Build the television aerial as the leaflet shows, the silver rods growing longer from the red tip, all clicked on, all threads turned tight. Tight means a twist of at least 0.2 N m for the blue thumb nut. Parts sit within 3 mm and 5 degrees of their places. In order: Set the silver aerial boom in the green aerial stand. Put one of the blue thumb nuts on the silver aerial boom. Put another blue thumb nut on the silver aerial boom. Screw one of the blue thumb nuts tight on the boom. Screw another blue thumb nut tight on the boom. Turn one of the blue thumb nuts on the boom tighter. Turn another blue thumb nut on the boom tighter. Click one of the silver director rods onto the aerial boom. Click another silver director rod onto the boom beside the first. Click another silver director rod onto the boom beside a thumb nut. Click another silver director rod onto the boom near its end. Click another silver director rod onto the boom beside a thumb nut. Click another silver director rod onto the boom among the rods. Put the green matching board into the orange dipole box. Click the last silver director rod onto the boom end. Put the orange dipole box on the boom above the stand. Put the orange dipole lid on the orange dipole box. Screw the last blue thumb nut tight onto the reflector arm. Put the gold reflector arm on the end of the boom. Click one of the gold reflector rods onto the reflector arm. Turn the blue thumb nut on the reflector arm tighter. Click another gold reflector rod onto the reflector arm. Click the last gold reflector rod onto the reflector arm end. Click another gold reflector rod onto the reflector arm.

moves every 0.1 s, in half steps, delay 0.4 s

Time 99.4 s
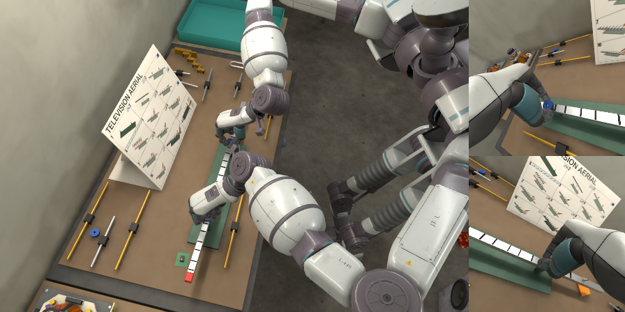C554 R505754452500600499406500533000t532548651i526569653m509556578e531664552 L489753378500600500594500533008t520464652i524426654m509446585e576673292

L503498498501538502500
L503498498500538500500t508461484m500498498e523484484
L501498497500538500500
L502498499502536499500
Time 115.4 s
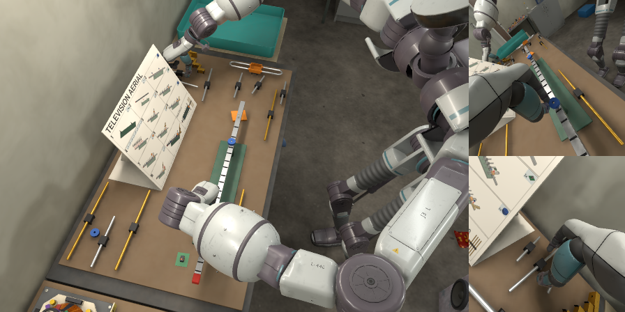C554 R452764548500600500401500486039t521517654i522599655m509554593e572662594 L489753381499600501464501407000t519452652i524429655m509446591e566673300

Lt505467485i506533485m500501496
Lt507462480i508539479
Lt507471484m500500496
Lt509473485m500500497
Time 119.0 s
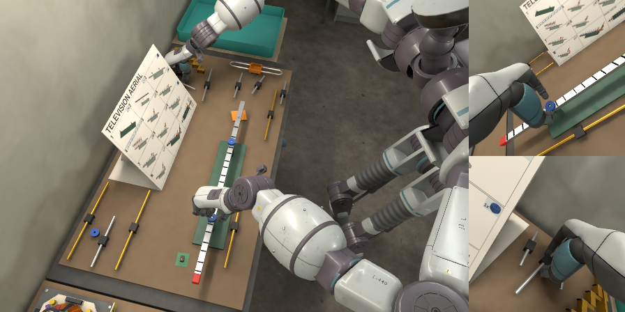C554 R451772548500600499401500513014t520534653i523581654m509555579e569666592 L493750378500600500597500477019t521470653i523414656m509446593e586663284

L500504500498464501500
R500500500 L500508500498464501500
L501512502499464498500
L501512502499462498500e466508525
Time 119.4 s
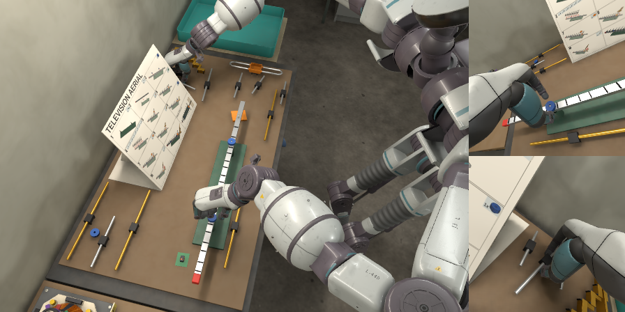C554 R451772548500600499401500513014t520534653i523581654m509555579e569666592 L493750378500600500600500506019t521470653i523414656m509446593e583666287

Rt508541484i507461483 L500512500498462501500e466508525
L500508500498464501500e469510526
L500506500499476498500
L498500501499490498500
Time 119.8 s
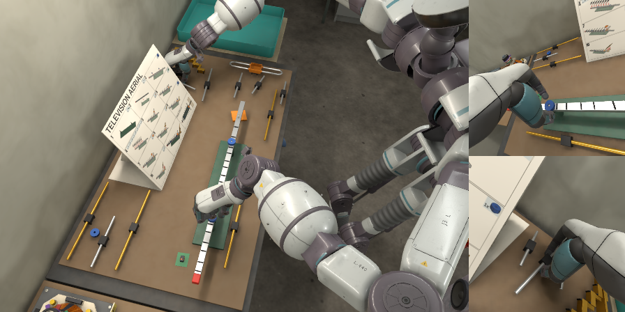C554 R451772548500600499401500513014t520534653i523581654m509555579e569666592 L493751378500600500594500533019t521470653i523414656m509446593e577668291

hold
hold
hold
hold
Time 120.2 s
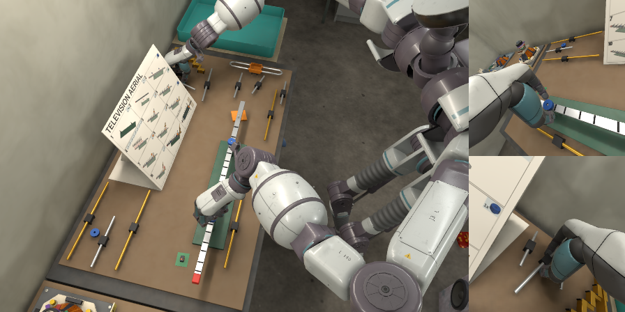C554 R451772548500600499401500513014t521534653i524581654m509555579e569666592 L493753378500600500585500553019t521470653i523414656m509446593e572670295

L497500499t500499500i500506499
Lt500496500i501508499
L497500499i501507500
Lt500497500i500505500
Lt500502500i500505500
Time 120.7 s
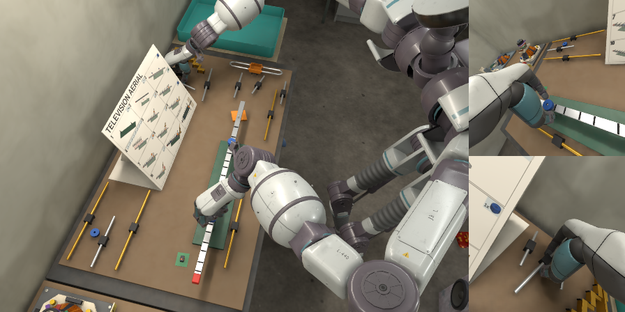C554 R451772548500600499401500513014t521534653i524581654m509555579e569666592 L493753378500600500585500553019t521470653i522415655m509446593e572670295

Li501506500
Lt501494499i501507498
Lt502477494i504522491m500500497
Lt504463487i507535483m500501496
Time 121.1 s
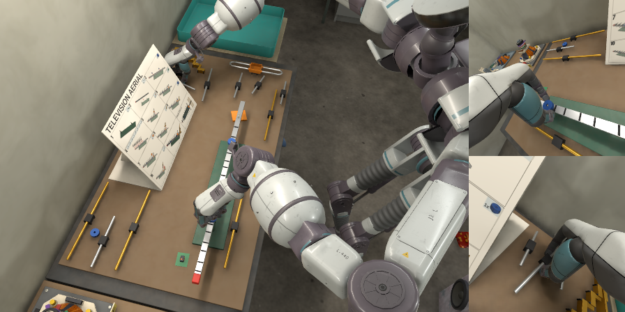C554 R451772548500600499401500513014t521534653i524581654m509555579e569666592 L492753378500600500585500553013t521468653i523423655m509446593e572670295

L501500502t505459484i508539480
Li508539480m500500496
L501500502502502499500m500500496
L500500500502514499500m500500496
L500500500500526500500m500500496
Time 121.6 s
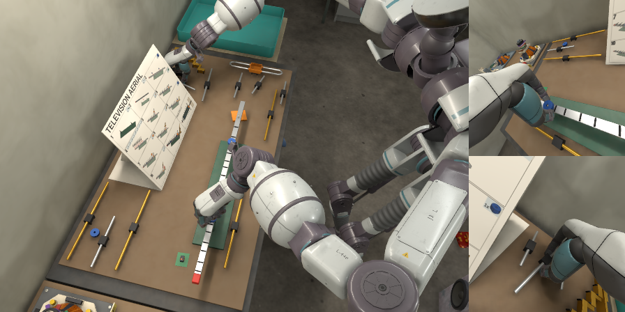C554 R451772548500600499401500513014t521534653i524581654m509555579e569666592 L492753378500600500585500553008t521465653i524426654m509447590e572670295

L500500500500530500500
L500500500500532500500m500500496e524488479
Rt508541483 L501500502502532499500
L501500502502532499500
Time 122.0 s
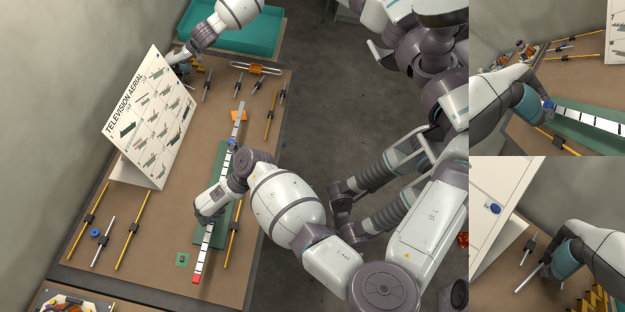C554 R451772548500600499401500513014t521534653i524581654m509555579e569666592 L492753378500600500588500547008t522465653i524426654m509447585e574670293

L500500500503532501500t501460484m500499498
L500500500501532502500
L500500500500532500500e520488486
L500500500502532499500m500498499
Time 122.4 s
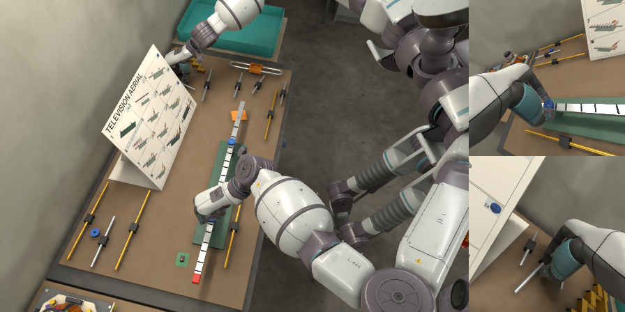C554 R451772548500600499401500513014t522534653i524581654m509555579e569666592 L492753378501600500596499526008t524465653i524426654m509446581e579668290

L500500500503532501500
L500500500503530501500
L500500500500520500500t498460483
hold
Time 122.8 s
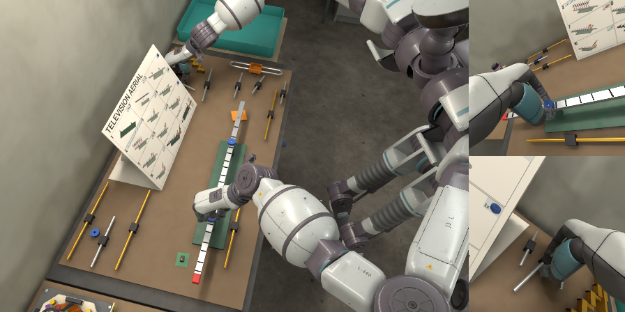C554 R451772548500600499401500513013t522534653i524581654m509555579e569666592 L492753378501600499600499503009t525464653i524426655m509445579e583666287

hold
Lt496461484
Lt497470489i506531486
Lt498489498i502511497
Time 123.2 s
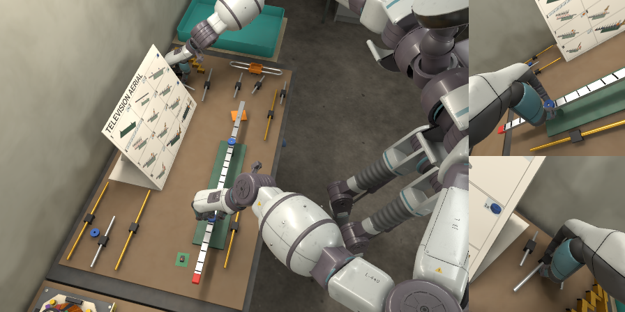C554 R451772548500600499401500513013t523534653i524581654m509555579e569666592 L492753378500600499599500487009t527464653i524425655m509444578e585666285

L501500502t500501500i500499500
L502500503
L503502505
Lt500501500i500501500
Lt500503500i500499500
L498500501t498506500i499493499m500502503
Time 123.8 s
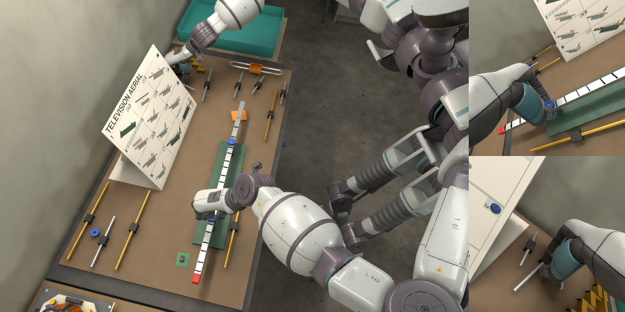C554 R451772548500600499401500513013t523534653i524581654m509555579e569666592 L492753378500600500599500487012t527466653i523423655m509444578e585666285

L493500500t496504500i499492499m500500505
L489500502t496501500m500501506
L489500502t497499500i500498500m500500507
L489500502t498498500m499500507
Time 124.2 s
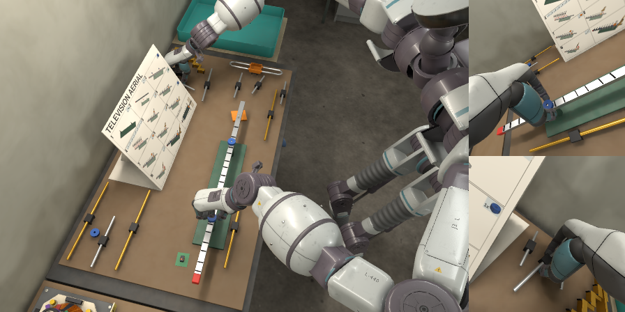C554 R451772548500600499401500513013t523534653i524581654m509555579e569666592 L492753379500600500599500486015t527468653i523421655m509444578e585666285

L489500502t498497500i500501500m500500503
L487500501t498495499m500500503e491494505
L487500501t498493499m500500503e491492505
L493500500t498490499
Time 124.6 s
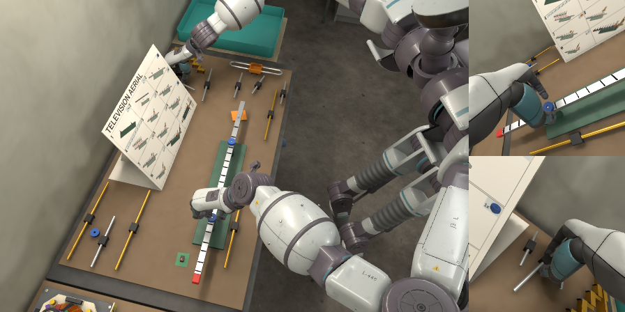C554 R451772548500600499401500513013t523534653i524581654m509555579e569666592 L491753379500600500599500486023t523473654i523414654m509445587e583666286

L498500497t498487498m500500502
L498500497t499486498
Lt499485498m500500501
Lt499485498
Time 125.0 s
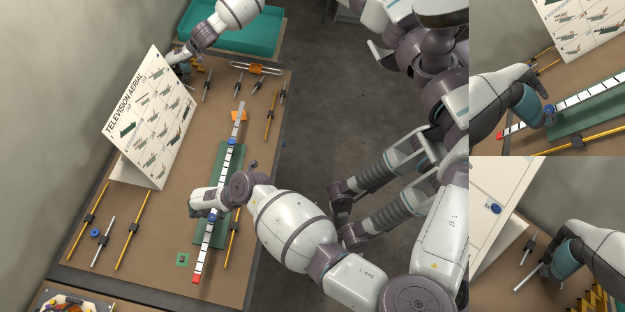C554 R452772548500600499401500513013t523534653i524581654m509555579e569666592 L489753379501600500599499486027t522477654i523414654m509445591e582665287

L493500497t499485497
Lt499484497
L487500498t499484497
L481500500t499483497
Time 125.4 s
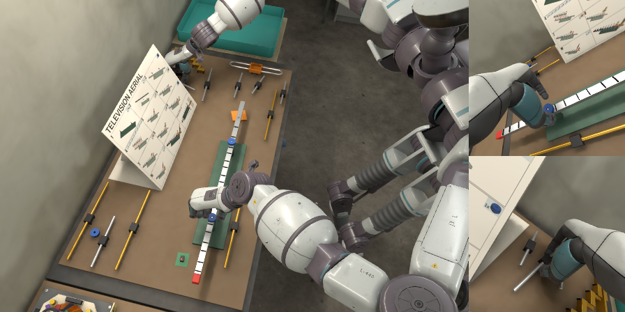C554 R452772548500600499401500513013t523534653i524581654m509555579e569666592 L490753379501600500599499486024t521474654i523414654m509445592e583665287

L479500501
L477500500501500502500t499480496
L475500501t499477495
L475500501t500474495
L478502499t500472494
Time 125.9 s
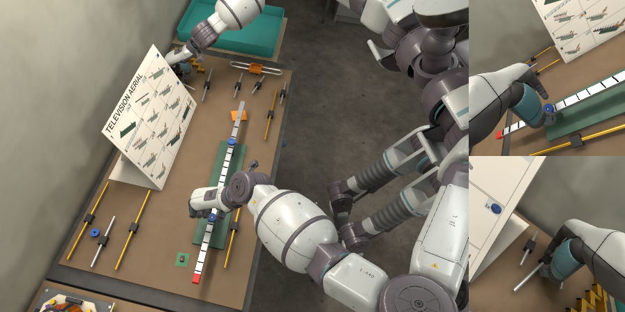C554 R452771548500600499401500513013t523534653i524581654m509555579e569666592 L490753379501600500599499486026t521476654i523414654m509445592e582665287

Lt500469494
Rt506540484i507460482 L483500499t500467493
L483500499t501465492
Lt501464492
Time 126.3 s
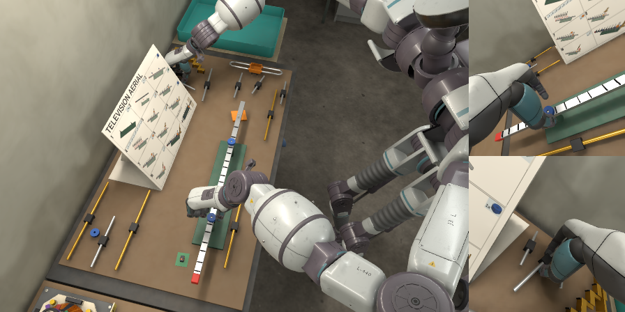C554 R452771548499600499401500513013t523534653i524581654m509555579e569666592 L488753380501600500599499486029t521480654i523414654m509445592e581665288

L479500501t501465491
L478498502
L478498502
L478498502t502473492
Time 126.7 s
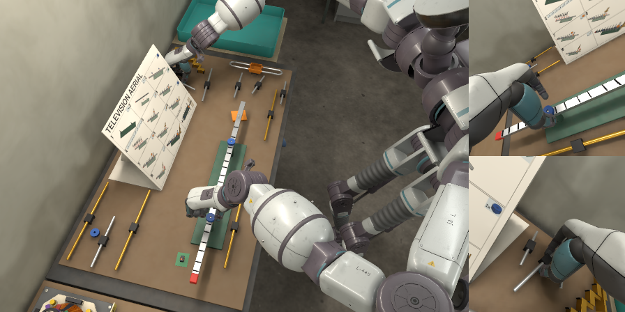C554 R452771548499600499401500513014t522534653i524581654m509555579e569666592 L488753380501600500599499486023t521473654i523414654m509445592e581665288

Lt503477493
L487496501t503478493
L499496498t503479494
L510496497t503480494
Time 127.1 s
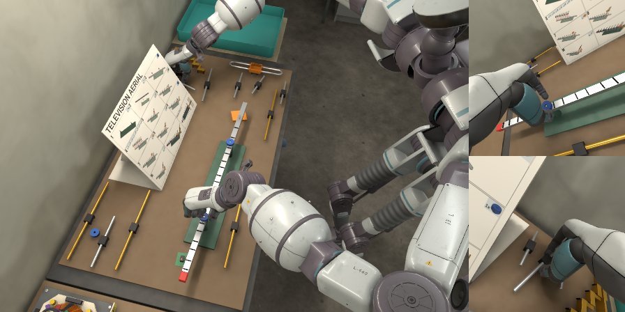C554 R452772548500600499401500513014t522534653i524581654m509555579e569666592 L486754380501600500599499486014t520464652i523414654m509445592e580666289

L517496497t503483495
L519496496t503489496e514490489
R500500500 L512496497t502495498e507494496
L506498499t501500500i501506500e503498498
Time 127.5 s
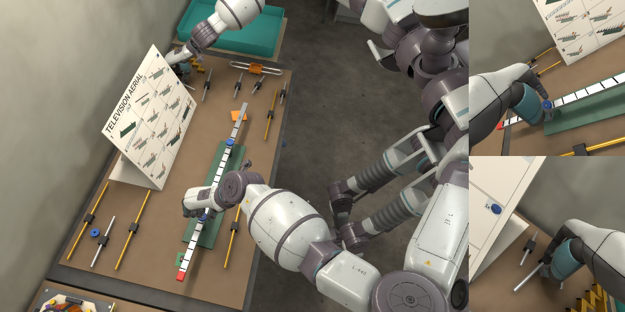C554 R452772548500600499401500513014t522534653i524581654m509555579e569666592 L486754380501600500599499486010t521460652i523414654m509445592e581666288

Lt500505501i501508499
Lt499508502i501509499
Lt499512503i501510499
Lt499512503i501511498
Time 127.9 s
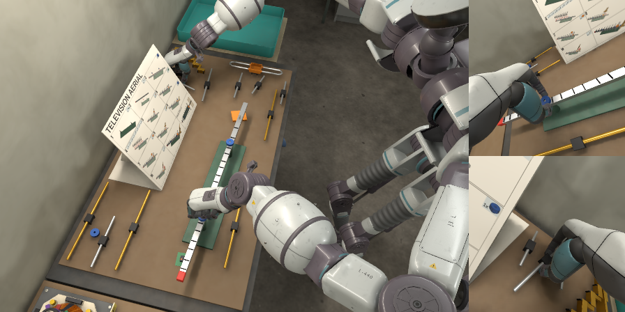C554 R451772548500600499401500513014t522534653i524581654m509555579e569666592 L489753379500600500599500486004t523451649i522409655m509445593e583665287

Lt499510502i501511498
Li501511498
Li501511498
L504498500
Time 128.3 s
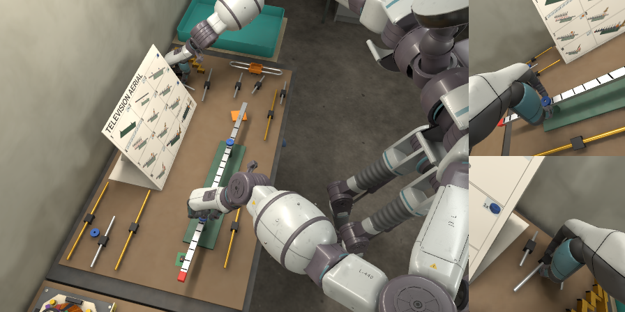C554 R451772548500600499401500513014t522534653i524581654m509555579e569666592 L489753379500600500599500486013t522461652i522411656m509445593e583665287

Li501511498
hold
hold
hold
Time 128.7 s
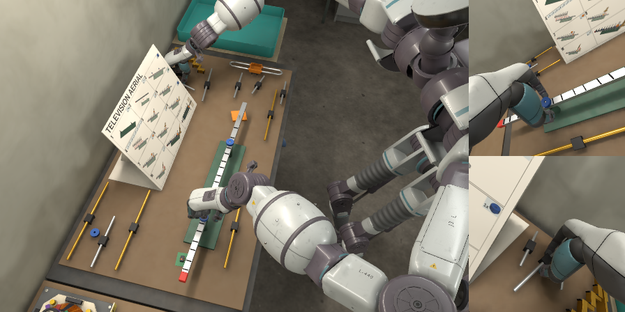C554 R451772548500600499401500513014t522534653i524581654m509555579e569666592 L489753379500600500599500486019t521469653i522413655m509445593e583665287

hold
hold
hold
hold
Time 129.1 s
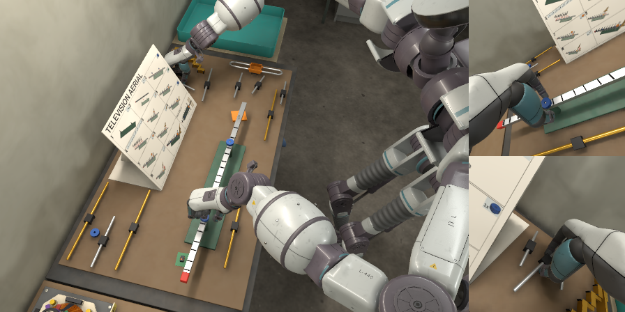C554 R451772548500600499401500513014t522534653i524581654m509555579e569666592 L489753379500600500599500486018t521469653i522415655m509445593e583665287

hold
Li501507498
Li501506498
hold
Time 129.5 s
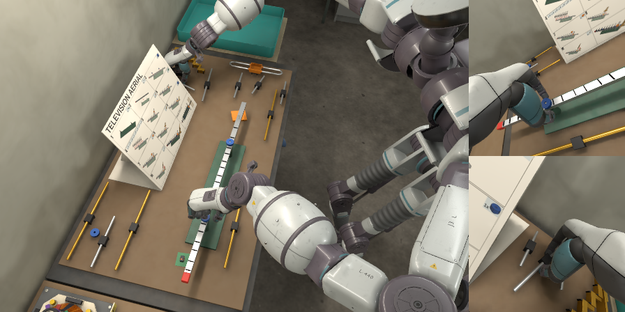C554 R451772548500600499401500513014t522534653i524581654m509555579e569666592 L489753379500600500599500486018t521469653i523416655m509445593e583665287

Li500504499
hold
R500490500 L503490501t500504500i499499500
R500474500 L502476499t500507500i499494500
R503448498 L496464498500498500500t500510500i498489500
R510424494e523474515 L485462495500492500500t500510500i498486500
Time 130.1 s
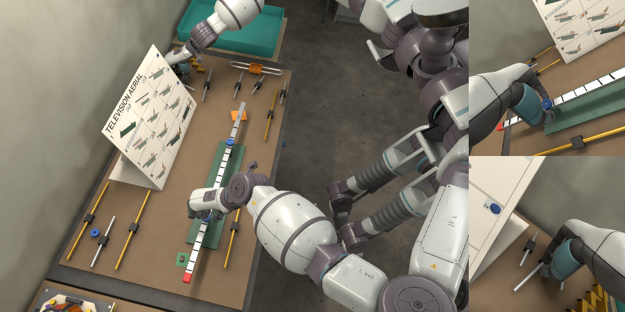C554 R451772548500600499401500513014t522534653i524581654m509555579e569666592 L489753379500600500599500486017t521469653i523418654m509445593e583665287

R523416484502500499500e529470518 L465468493500484500500i499490500
R542424466502496499500e536478521 L437478488500476500500
R560440448500494500500e538488521 L415490483500472500500e450494537
R570460438499494498500 L406500479498468501500e444498543
